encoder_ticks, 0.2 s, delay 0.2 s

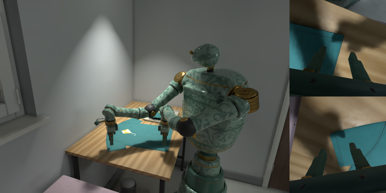R joints 51 6 -4 60 138 132 -39, 588 -273 69, 0 0 -100, -16 -99 0, 51. L joints 75 -9 -102 97 99 -102 101, 273 -117 72, 0 0 -100, 65 76 0, 51. Torso joints 335. Base. Camera 871 763 704, -43 -85 -30, -89 45 2
2632,2114,2004,2736,3622,3553,1608,51,2902,1941,889,3150,3178,882,3197,51,335,0,0,2048

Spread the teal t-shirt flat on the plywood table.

2639,2104,2019,2699,3628,3515,1615,51,2890,1940,876,3150,3156,889,3201,51,335,0,0,2048
